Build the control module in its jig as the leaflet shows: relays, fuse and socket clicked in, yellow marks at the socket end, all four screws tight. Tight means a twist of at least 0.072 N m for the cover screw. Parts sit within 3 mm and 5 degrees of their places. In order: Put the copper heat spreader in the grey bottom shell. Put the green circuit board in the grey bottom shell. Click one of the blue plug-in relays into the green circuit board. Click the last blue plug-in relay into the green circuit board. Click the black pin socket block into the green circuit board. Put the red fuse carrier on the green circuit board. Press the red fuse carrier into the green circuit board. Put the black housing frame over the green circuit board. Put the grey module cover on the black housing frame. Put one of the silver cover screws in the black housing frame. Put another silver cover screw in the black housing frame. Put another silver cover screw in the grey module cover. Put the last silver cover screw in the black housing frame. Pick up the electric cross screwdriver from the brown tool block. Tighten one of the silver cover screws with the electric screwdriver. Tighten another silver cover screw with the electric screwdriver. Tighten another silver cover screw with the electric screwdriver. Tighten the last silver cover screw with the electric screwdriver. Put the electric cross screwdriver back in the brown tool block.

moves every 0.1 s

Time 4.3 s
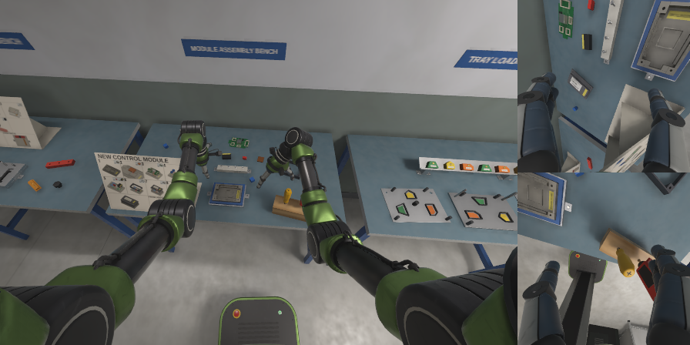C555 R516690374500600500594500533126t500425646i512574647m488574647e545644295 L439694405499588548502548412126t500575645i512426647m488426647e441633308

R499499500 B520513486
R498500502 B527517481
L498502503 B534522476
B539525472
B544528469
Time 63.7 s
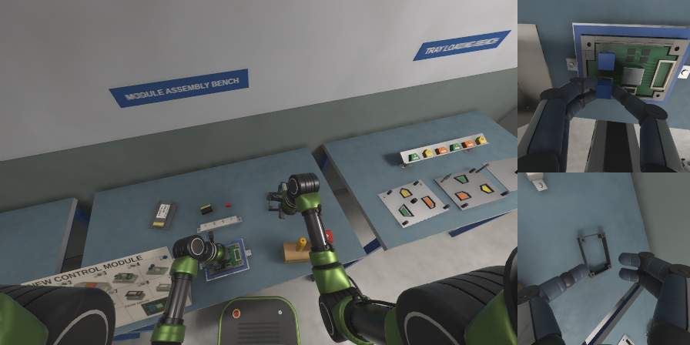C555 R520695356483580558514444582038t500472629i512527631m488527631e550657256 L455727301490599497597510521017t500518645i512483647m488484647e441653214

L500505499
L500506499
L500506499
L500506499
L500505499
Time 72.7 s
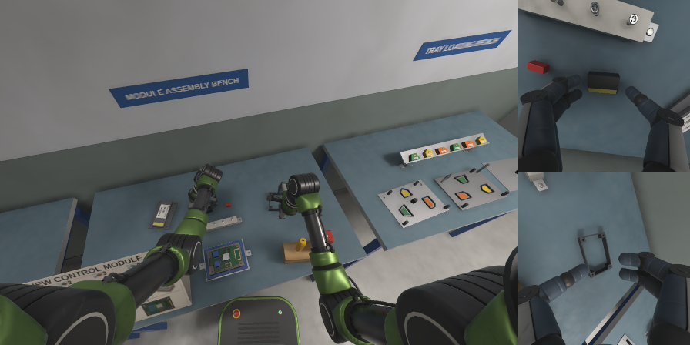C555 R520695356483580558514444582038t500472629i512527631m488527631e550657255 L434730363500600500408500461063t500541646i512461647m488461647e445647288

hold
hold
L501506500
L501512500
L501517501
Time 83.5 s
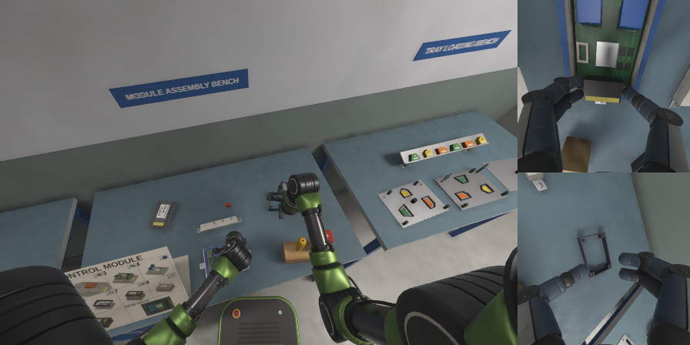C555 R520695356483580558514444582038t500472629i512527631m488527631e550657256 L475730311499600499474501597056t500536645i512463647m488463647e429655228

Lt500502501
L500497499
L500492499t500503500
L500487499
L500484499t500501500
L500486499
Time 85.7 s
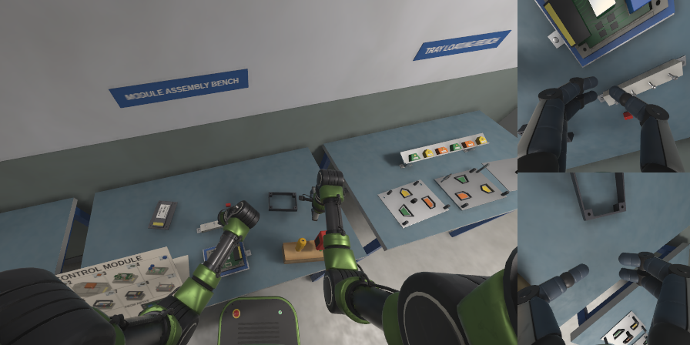C555 R558714360501592540513460591038t500472629i512527631m488527631e554655268 L469720334499600505406498533016t500516643i512483645m488484645e445657251

R503501499 L493499522506459496500
L493499521508459495500t500503501i500498501
L493499520509460493500
L493499520511460492500
L493499521510460492500
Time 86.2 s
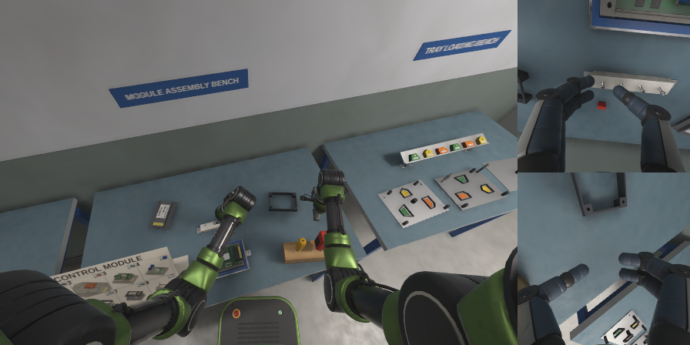C555 R560715360502592539513461591038t500472629i512527631m488527631e554655268 L466720344501598517405506470026t500522645i512479647m488479646e449656260

L493499522509460491500
L493500523506460490500
L493500524505460490500
L493500524503460489500
L492500525503460489500
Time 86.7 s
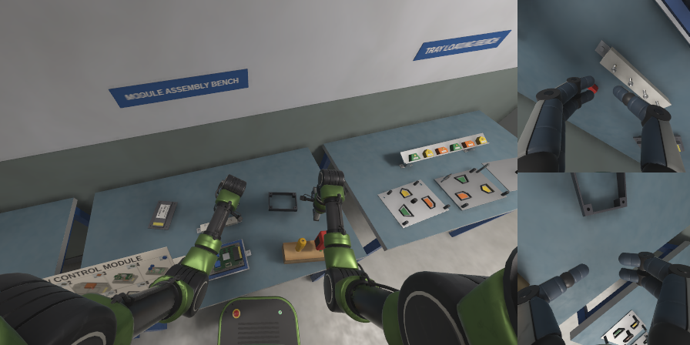C555 R560715360502592539513461591038t500472629i512527631m488527631e554655268 L464721354501596528438522425026t500522645i512479647m488479646e449654269

L492502526502459489500
L491504528500459489500
L491509529497460490500
L492514529493462491500
L494520522491470494500
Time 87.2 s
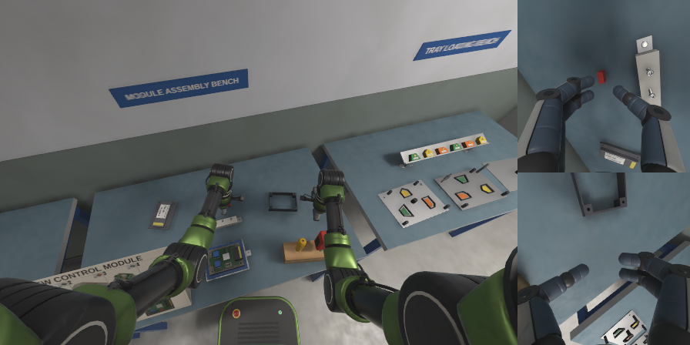C555 R560715360502592539513461591038t500472629i512527631m488527631e554655268 L461724366499597526493526404026t500522645i512479647m488479646e449648284

L496521514491479496500
L498516505494488498500
hold
hold
L500499498500500500500
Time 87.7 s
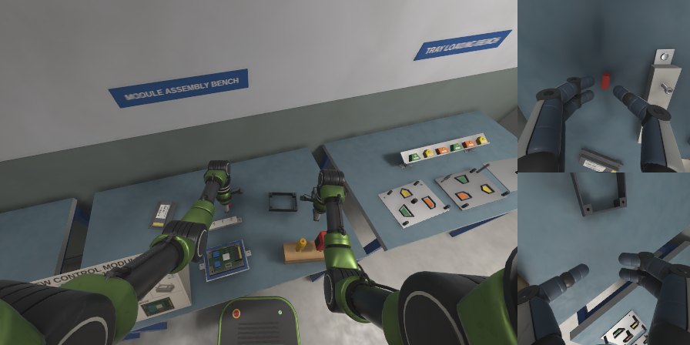C555 R560715359502592539513461591038t500472629i512527631m488527631e554655267 L460730369498598518513518402026t500522645i512479647m488479646e448642295

hold
hold
hold
hold
hold
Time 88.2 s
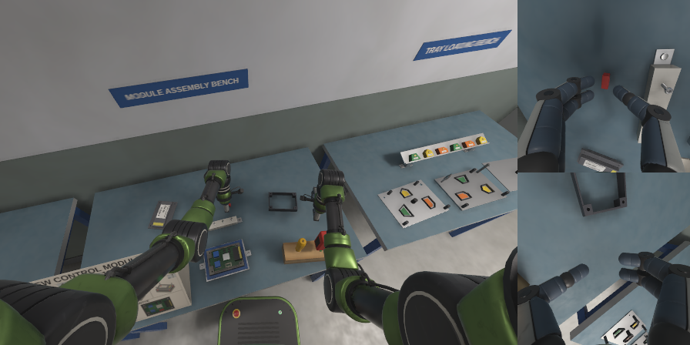C555 R560715360502592539513461591038t500472629i512527631m488527631e554655267 L460730369498598518513518402026t500522645i512479647m488479646e448642295

R499499499
hold
hold
L500505500
L501512501
L501516501
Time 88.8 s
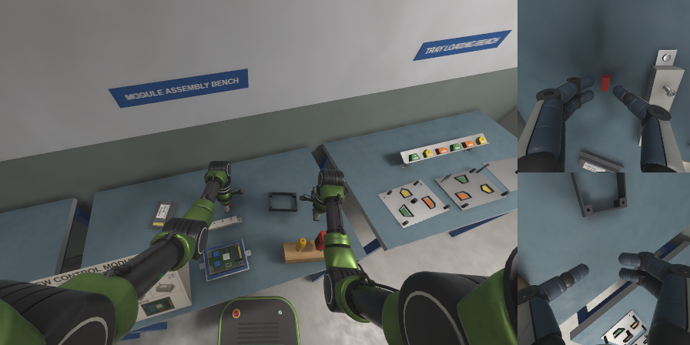C555 R560715360502592539513461591038t500472629i512527631m488527631e554655267 L460731370498598518513518402026t500522645i512479647m488479646e449641297

L501516501
L500510499
R500499499 L500505499500500500500
hold
hold
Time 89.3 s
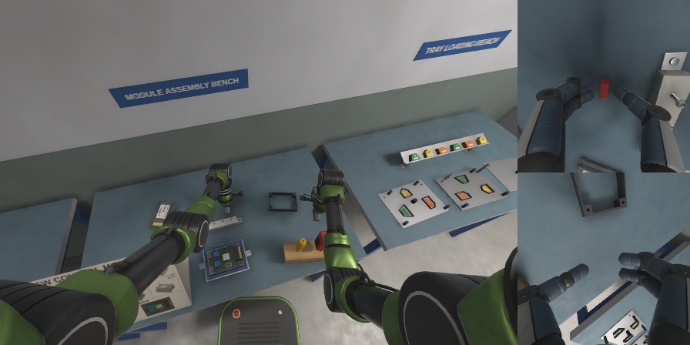C555 R560715360502592539513461591038t500472629i512527631m488527631e554655267 L460736370498598517513518402026t500522645i512479647m488479646e449638300

hold
hold
hold
hold
L499498498
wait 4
Lt500495500i500505500m500504500
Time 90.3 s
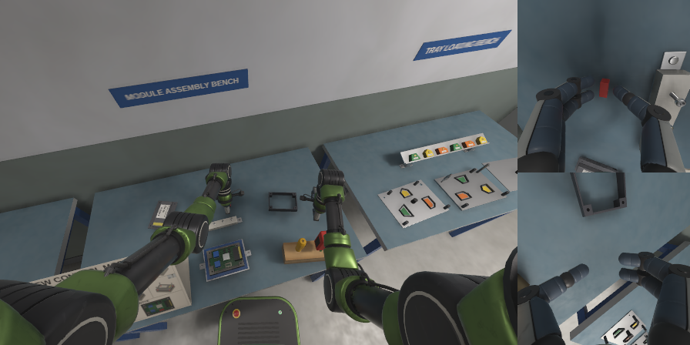C555 R560715360502592539513461591038t500472629i512527631m488527631e554655267 L460735370498598517513517402026t500522645i512479647m488479646e449639300

hold
Lt500495500i500505500m500504500
Lt500495500i500505500m500504500
Lt500495500i500505500m500504500
Lt500495500i500505500m500504500
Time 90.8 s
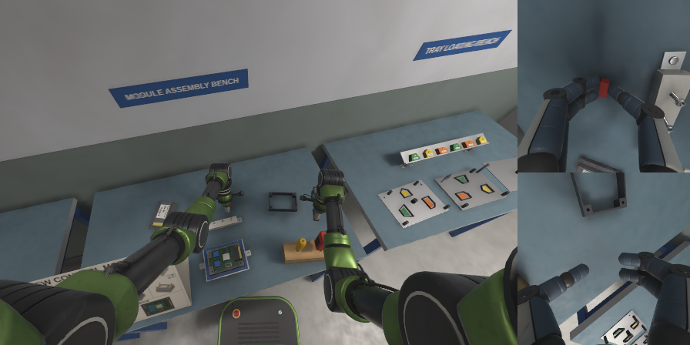C555 R560715360502592539513461591038t500472629i512527631m488527631e554655267 L460735370498598517513517402011t500514645i512487647m488485646e449639300

Lt500495500i500505500m500504500
Lt500499500i500501500m500499500
Lt500497498i500503498m500502499
Lt500493497i500506497m500505498
Lt500491496i500507497m500507498
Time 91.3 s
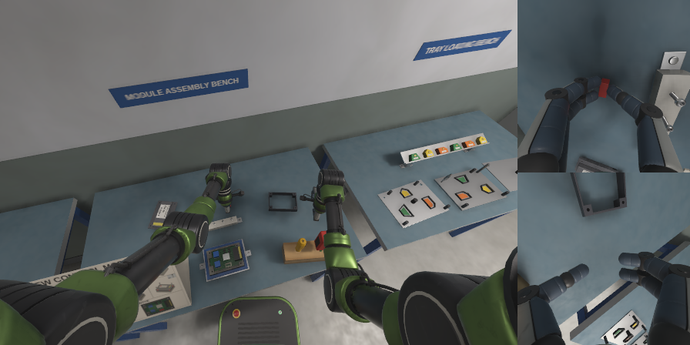C555 R560715360502592539513461591038t500472629i512527631m488527631e554655267 L460735370498598517513517402009t500512645i512488646m488486646e449639300

hold
hold
Li500507498m500506498
hold
hold
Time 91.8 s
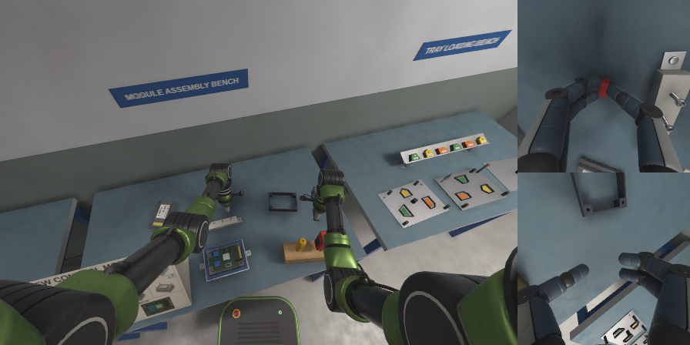C555 R560715360502592539513461591038t500472629i512527631m488527631e554655267 L460735370498598517513517402008t500512645i512488647m488486646e449639300

L500493499
L500486499
L500482499
L499483498
L499488499
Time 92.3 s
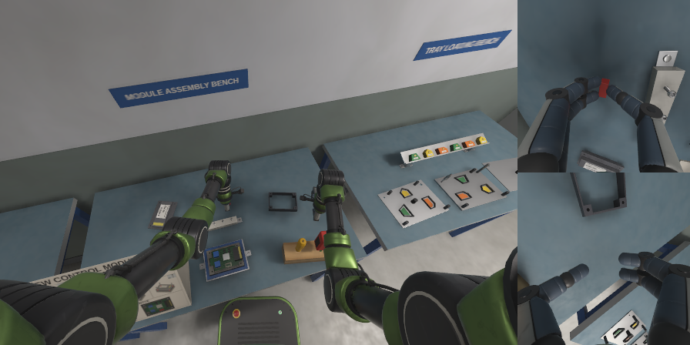C555 R560715360502592539513461591038t500472629i512527631m488527631e554655267 L460730370498598518513518402008t500512645i512488647m488486646e449641297

L499493498
L500497499
hold
hold
B500502505
B500507518
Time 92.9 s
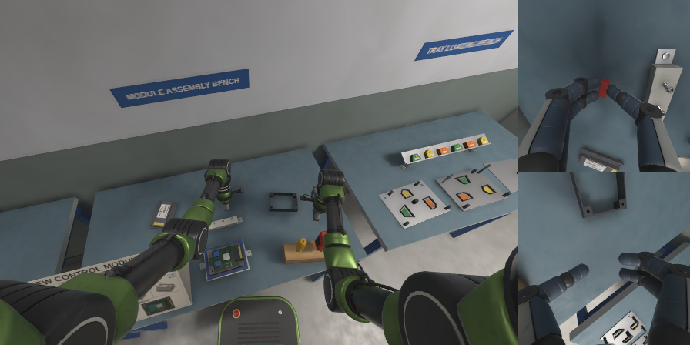C555 R560715360502592539513461591038t500472629i512527631m488527631e554655267 L460729370498598517513517402008t500512645i512488647m488486646e448641296

B500513536
B500519552
B499522561
B499522561
B500519553
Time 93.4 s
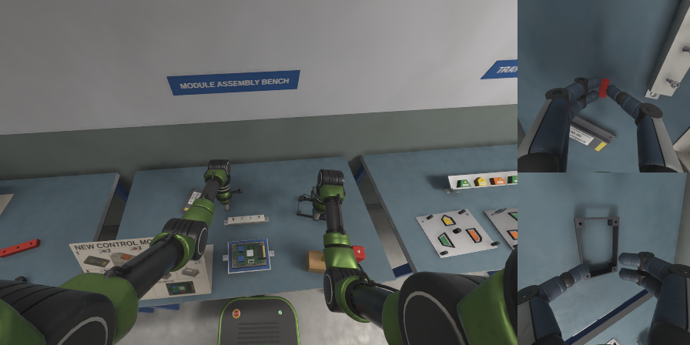C555 R560715359503592539512461591038t500472629i512527631m488527631e557655266 L460730369498598517513517402008t500512645i512488647m488486646e452641297

B500514538
B500507518
hold
hold
hold
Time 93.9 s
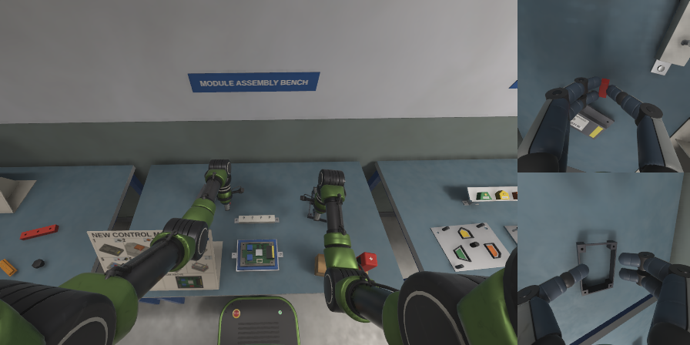C555 R560715360502592539513461591038t500472629i512527631m488527631e553655268 L460729370498598517513518402008t500512645i512488647m488486646e448641297

hold
hold
hold
hold
hold
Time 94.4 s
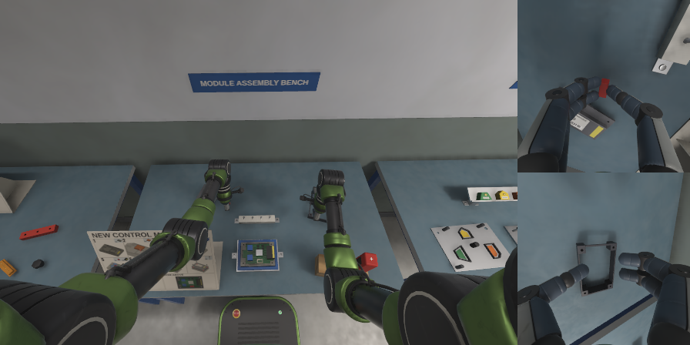C555 R560715360502592539513461591038t500472629i512527631m488527631e555655267 L460729370498598517513517402008t500512645i512488647m488486646e449641297

hold
L503487495503500500500
L506476488506500499500
L515472470509501498500
L524476453510502498500
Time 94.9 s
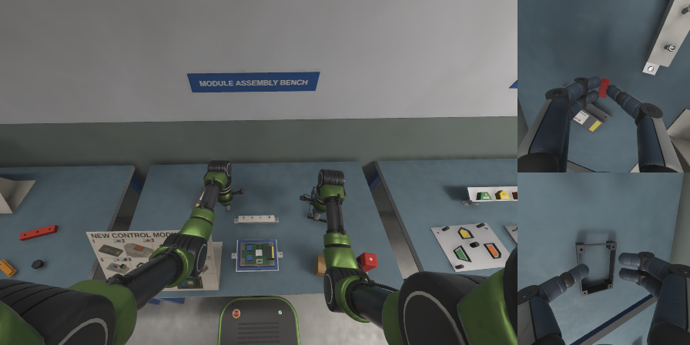C555 R560715359502592539513461591038t500472629i512527631m488527631e554655267 L463723365499597524513524404008t500512645i512488647m488486646e448647287

L532484440509503498500
L536491436506503498500
L537496436503503497500
L536498437501504497500
L536499437500504497500
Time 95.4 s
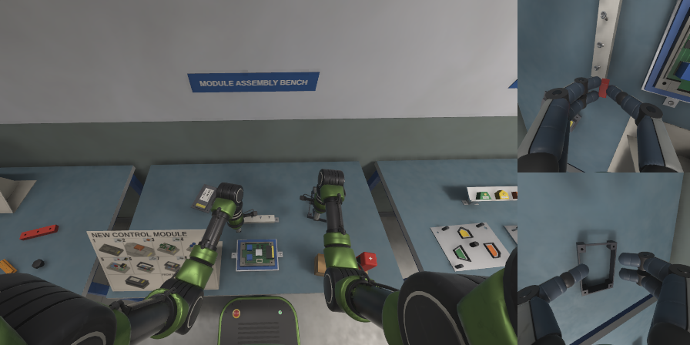C555 R560715360502592539513461591038t500472629i512527631m488527631e554655268 L477720340503595531509530405008t500512645i512488647m488486646e447656260

L536499436499504498500
L536499436498504498500
L536499436497503499500
L536501437495503500500
L535504441493503502500
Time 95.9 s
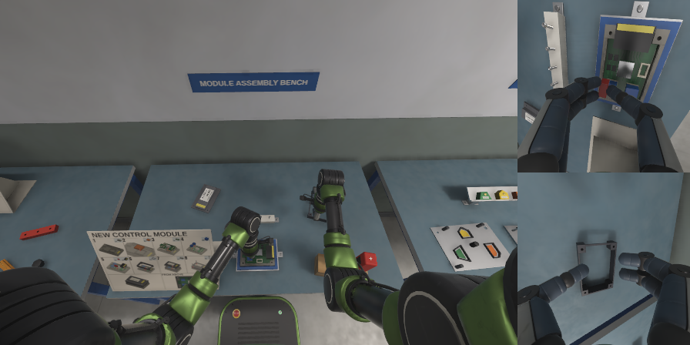C555 R560715360502592539513461591038t500472629i512527631m488527631e554655268 L493720315505596527505527404008t500512645i512488647m488486646e442658245

L528509454491502504500t500493497i500507497m500507497
L519513469490501506500
L510511484
hold
hold
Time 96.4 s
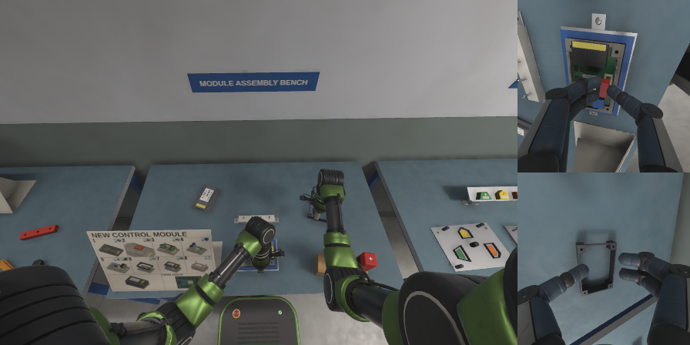C555 R560715360502592539513461591038t500472629i512527631m488527631e554655268 L499723304500598518502518402008t500513645i512489646m488487646e443658245

L499500499499500500500
hold
hold
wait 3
L500500499
hold
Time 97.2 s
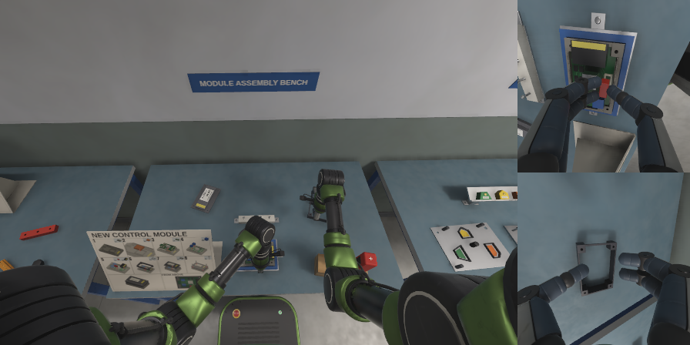C555 R560715360502592539513461591038t500472629i512527631m488527631e554655268 L499724304500599517502517401008t500513645i512489646m488487646e443658246

L500500499
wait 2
L499501500500499500500
L499503499498496500500
L498505499497495500500
L498506499
L499507499499497500500
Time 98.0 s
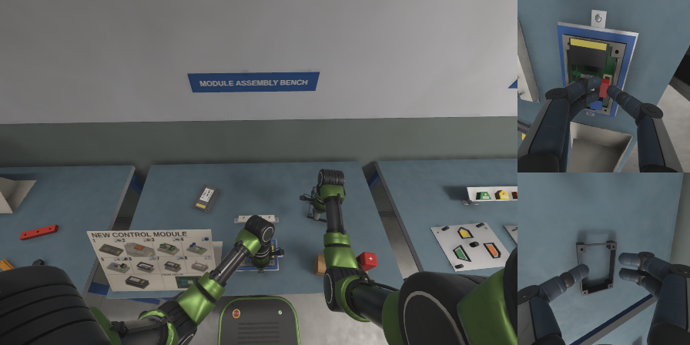C555 R560715360502592539513461591038t500472629i512527631m488527631e554655268 L499725304499599515506515401008t500513645i512489646m488487646e444658247

L499507499
L499506499
L499506499
L499506499
L500506499
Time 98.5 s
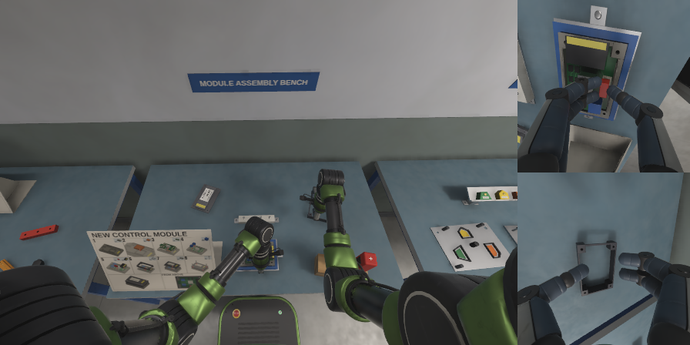C555 R560715360502592539513461591038t500472629i512527631m488527631e554655268 L498728304499599514508515401008t500513645i512489646m488487646e444658247

L500506499
L500506499
L500506499
L499499499
hold
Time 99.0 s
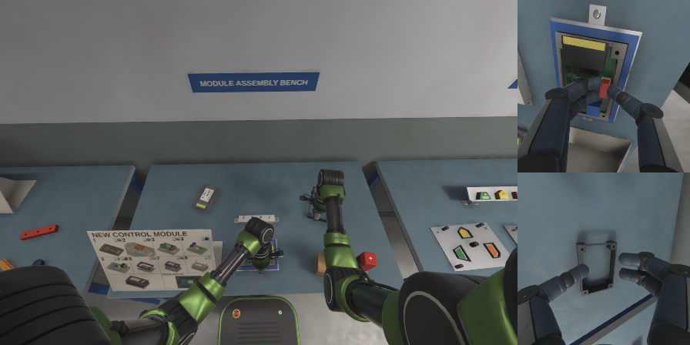C555 R560715360502592539513461591038t500472629i512527631m488527631e554655269 L499729304499599515508515401008t500513645i512489646m488487645e444658248

hold
hold
hold
hold
Lt500496499i500503499m500503499
Lt500499500i500501500m500501500
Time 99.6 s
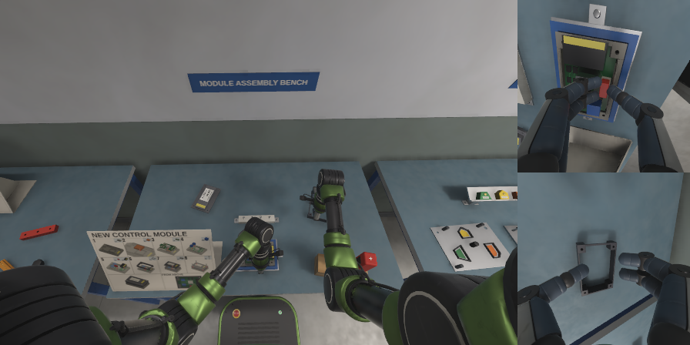C555 R560715360502592539513461591038t500472629i512527631m488527631e554655268 L498729304499599514508515401008t500513645i512489646m488487646e444658247

Lt500501500i500499500m500499500
Lt500503500i500497500m500497500
hold
hold
Li500497500m500498500
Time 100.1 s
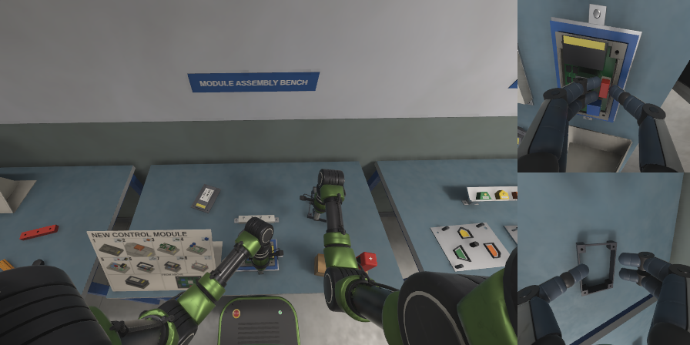C555 R560715360502592539513461591038t500472629i512527631m488527631e554655268 L498729304499599514508515401013t500516645i512488646m488485645e444658247

Lm500498500
L500498500i500497501
L500492500i500497501m500497501
L500488501m500498501
L499486504t500501500i500497501m500501501
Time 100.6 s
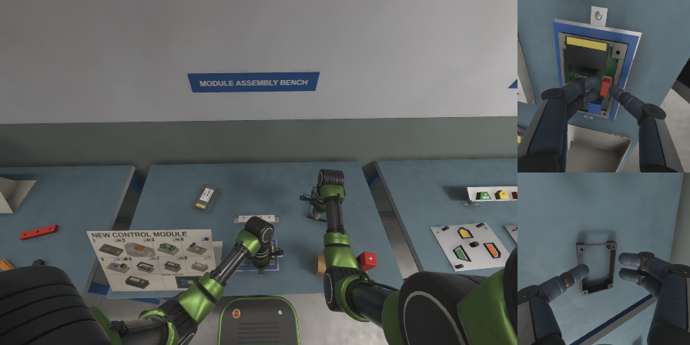C555 R560715360502592539513461591038t500472629i512527631m488527631e554655268 L498727304499599515508515401016t500516645i512485646m488483646e444658247

L499489507i500499500m500501500
L499494511t500501500i500499500m500501500
L499498510t500501500
L499500507m500499500
hold
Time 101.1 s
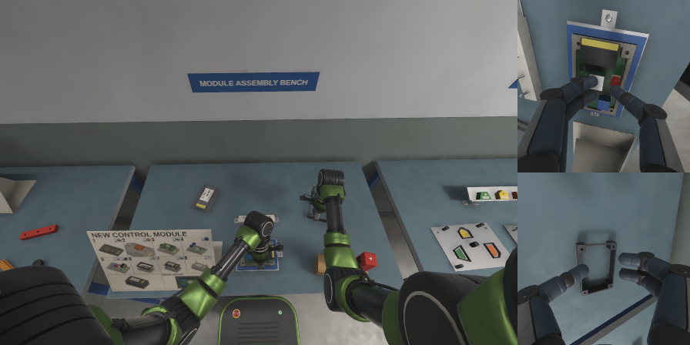C555 R560715360502592539513461591038t500472629i512527631m488527631e554655268 L498725308499599514508514401017t500518645i512483646m488484646e445657249

hold
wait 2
L500502499
L500504499
L500506499
L499506499
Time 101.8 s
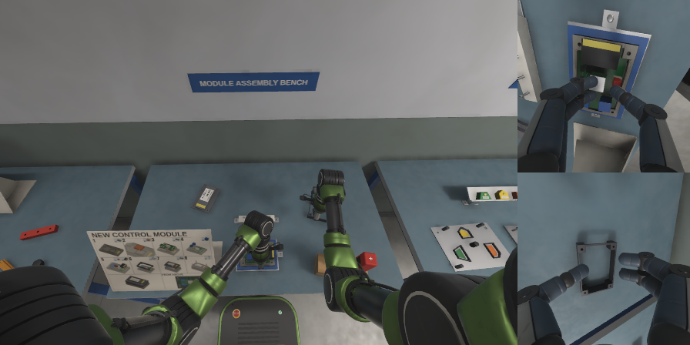C555 R560715360502592539513461591038t500472629i512527631m488527631e554655268 L498725308499599514508515401017t500517645i512483646m488483646e446657249

L499508499
L499509499t500502501
L499511499500500500500t500503502
L499512500t500505502
L499513500t500507503
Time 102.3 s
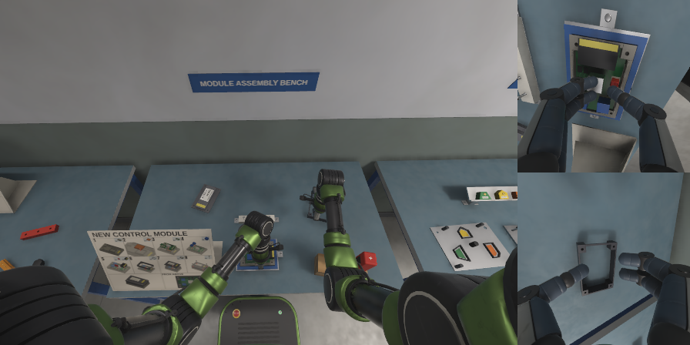C555 R560715361502592539513461591038t500472629i512527631m488527631e554655269 L498727309499599514508514401013t500513643i512483646m488483646e446657251

L499515501t500508504
L500500500500500500500t500509505
L499500501t500511506
L499500501501500500500t500512506
Lt500511505
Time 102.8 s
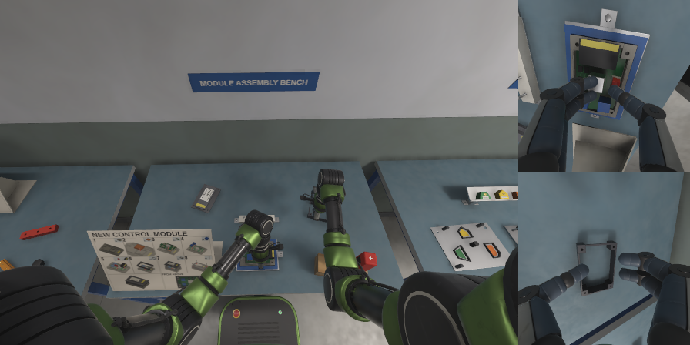C555 R560715361502592539513461591038t500472629i512527631m488527631e554655269 L498726309499599513507513401015t500515645i512483646m488483646e446657251

Lt500510504
Lt500510503
L500504498
L499498498
L499490498
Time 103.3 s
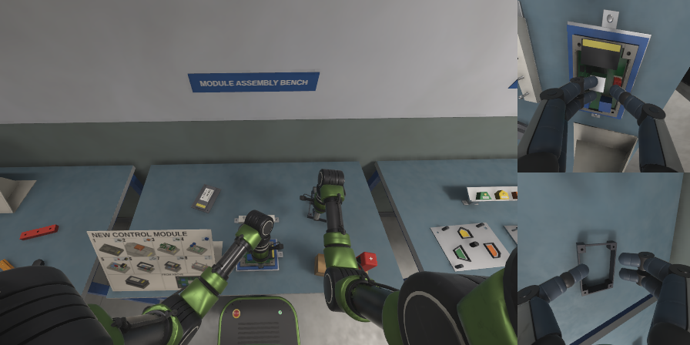C555 R560715360502592539513461591038t500472629i512527631m488527631e554655268 L498725309499599514507514401018t500518646i512483646m488483646e446657250

L499488498
Lt500501499
Lt500494497
Lt500493497
L500499499t500494498
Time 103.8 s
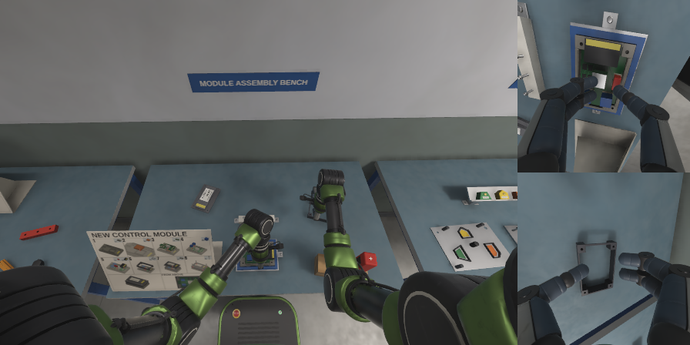C555 R560715360502592539513461591038t500472629i512527631m488527631e554655268 L498722308499599514508514401022t500522647i512483646m488483646e445657249

hold
Rt500499501i500501501m500501501
Rt500490509i500509508m500509508
Rt500474516i500525515m500525515
Rt500464515i500538514m500537514
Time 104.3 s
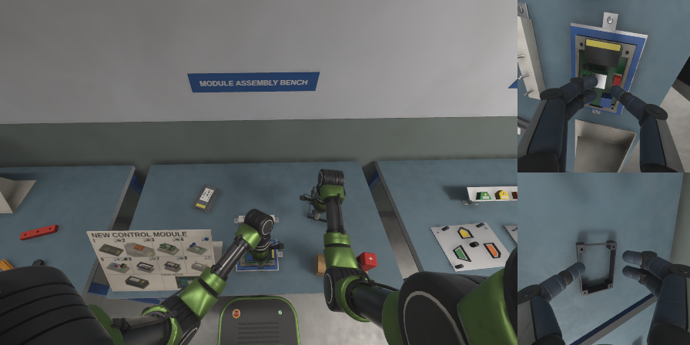C555 R560715360502592539513461591060t500461639i512538640m488538640e554655268 L498722308499599514508514401018t500518645i512483646m488483646e445657249

Rt500465507i500532508m500532508
hold
Rt500489498i500510499m500510499
Rt500496499
hold
